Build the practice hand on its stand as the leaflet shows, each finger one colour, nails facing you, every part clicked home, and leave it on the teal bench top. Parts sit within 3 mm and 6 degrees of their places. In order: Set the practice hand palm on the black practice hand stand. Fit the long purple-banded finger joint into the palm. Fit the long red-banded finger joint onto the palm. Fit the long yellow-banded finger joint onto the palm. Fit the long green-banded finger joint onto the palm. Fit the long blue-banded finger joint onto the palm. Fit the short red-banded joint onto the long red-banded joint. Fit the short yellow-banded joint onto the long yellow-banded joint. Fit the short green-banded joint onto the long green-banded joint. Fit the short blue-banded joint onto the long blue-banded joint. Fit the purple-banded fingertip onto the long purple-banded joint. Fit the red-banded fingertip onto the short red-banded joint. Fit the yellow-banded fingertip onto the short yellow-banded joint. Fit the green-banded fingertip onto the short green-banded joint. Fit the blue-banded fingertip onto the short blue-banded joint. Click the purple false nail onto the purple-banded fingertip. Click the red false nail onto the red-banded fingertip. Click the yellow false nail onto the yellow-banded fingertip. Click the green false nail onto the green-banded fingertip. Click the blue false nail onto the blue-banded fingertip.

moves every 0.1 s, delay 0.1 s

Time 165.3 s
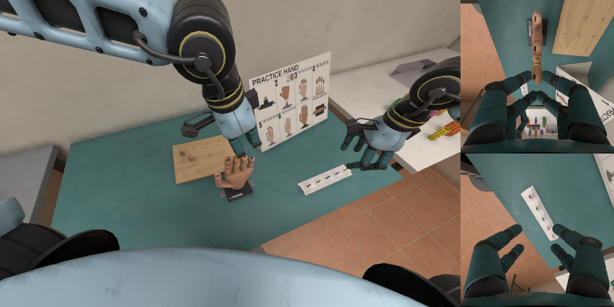C555 R587591310500600500513500599045t519469631i519531631m481531631r481469631e627542244 L507570305527596511463500593011t519513630i519486631m481495630r481504630e419499284

hold
L499505500499497499500
L499511501499494499500
L499513501498491499500
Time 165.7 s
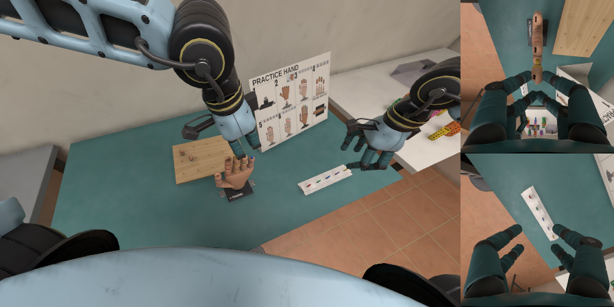C555 R587591310500600500513500599045t519469631i519531631m481531631r481469631e627543244 L507571305528595511461501592011t519513630i519486631m481495630r481504630e419499284

L499512501499491500500
L499510500
L498509499
L499508499
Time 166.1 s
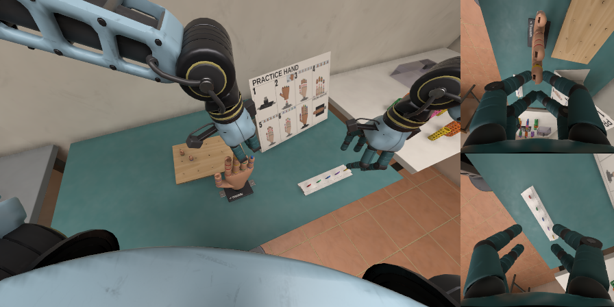C555 R587591310500600500513500599045t519469631i519531631m481531631r481469631e627542244 L507576306527596512453502588011t519513630i519486631m481495630r481504630e422498284

L499508499
L499508499
L499509500
L499509500
